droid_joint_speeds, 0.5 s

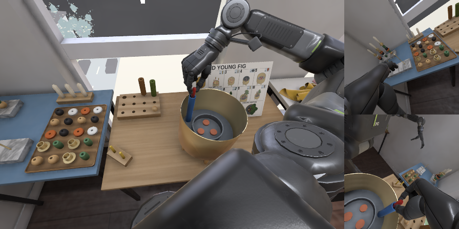R joints 71 89 -58 115 129 -79 -56, 308 -319 340, -4 6 -100, 12 99 6, 2, tips 16 35 125, 16 58 126, 7 45 63, -10 43 56, -22 42 51. L joints 102 97 -88 121 89 -66 11, 371 402 339, 0 0 -100, -97 26 0, 96, tips 14 31 112, 21 -124 112, 4 -125 113, -13 -125 110, -29 -121 89. Torso joints 313. Base. Head -36 52. Camera 63 -44 676, 48 -36 -80, -59 -81 2

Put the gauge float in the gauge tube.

[-0.05, 0.01, -0.04, 0.01, -0.02, 0.06, -0.06, 1.00, 0.000, 0.000, 0.000, 0.000, 0.000, 0.000, 0.000, 0.000, 0.000, 0.000, 0.000, 0.000, 0.000, 0.000, 0.000, 0.00, 0.00, 0.00, 0.00, 0.00, 0.00, 0.00, 0.00, 0.000, 0.000, 0.000, 0.000, 0.000, 0.000, 0.000, 0.000, 0.000, 0.000, 0.000, 0.000, 0.000, 0.000, 0.000, 0.000, 0.000, 0.000, 0.000, 0.00, 0.00]
